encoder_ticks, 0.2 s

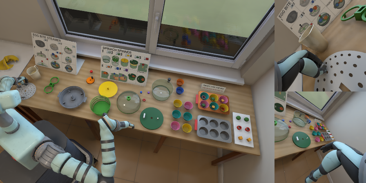R joints 19 83 11 126 105 -129 117, 421 -430 281, 0 -1 -100, 77 -64 0, 81, tips 13 -10 103, 18 89 104, 3 90 105. L joints -8 26 43 107 63 -87 17, 314 575 18, 0 0 -100, -92 -39 0, 1, tips 14 -34 104, 17 -50 104, 4 -45 105. Torso joints 226. Base. Camera 144 -679 1354, 44 27 -86, 57 -82 3
2265,2987,2172,3478,3239,584,3380,81,13,-10,103,18,89,104,3,90,105,1954,2338,2541,3263,2760,1063,2236,1,14,-34,104,17,-50,104,4,-45,105,226,0,0,2048

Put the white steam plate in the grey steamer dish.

2264,2985,2172,3478,3237,585,3380,81,13,-10,103,18,89,104,3,90,105,1954,2357,2555,3309,2796,995,2294,0,13,-45,100,17,-46,103,4,-38,102,227,0,0,2048
